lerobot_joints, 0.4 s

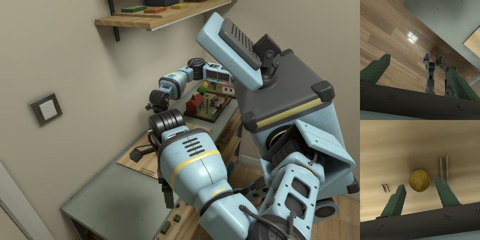R joints 122 35 -99 99 -90 83 -97, 524 -160 69, 1 0 -100, -33 -94 0, 57. L joints 145 64 -94 120 110 -102 58, 408 301 244, -1 0 -100, 0 -100 0, 110. Torso joints 378. Base. Camera 330 702 741, 10 -82 -56, -100 -9 -4
{"right_j1.pos": 121.5, "right_j2.pos": 34.9, "right_j3.pos": -98.7, "right_j4.pos": 98.5, "right_j5.pos": -89.6, "right_j6.pos": 82.5, "right_j7.pos": -97.4, "right_grip.pos": 52, "left_j1.pos": 145.0, "left_j2.pos": 64.1, "left_j3.pos": -93.6, "left_j4.pos": 120.1, "left_j5.pos": 110.1, "left_j6.pos": -101.6, "left_j7.pos": 57.8, "left_grip.pos": 100, "t1.pos": 378.4, "forward.pos": 0.0, "left.pos": 0.0, "turn_left.pos": 0.0}

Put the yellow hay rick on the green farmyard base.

{"right_j1.pos": 120.6, "right_j2.pos": 34.7, "right_j3.pos": -99.0, "right_j4.pos": 98.1, "right_j5.pos": -90.3, "right_j6.pos": 81.9, "right_j7.pos": -97.5, "right_grip.pos": 52, "left_j1.pos": 144.9, "left_j2.pos": 64.1, "left_j3.pos": -93.6, "left_j4.pos": 120.1, "left_j5.pos": 110.1, "left_j6.pos": -101.6, "left_j7.pos": 57.8, "left_grip.pos": 100, "t1.pos": 378.4, "forward.pos": 0.1, "left.pos": 0.1, "turn_left.pos": 0.0}
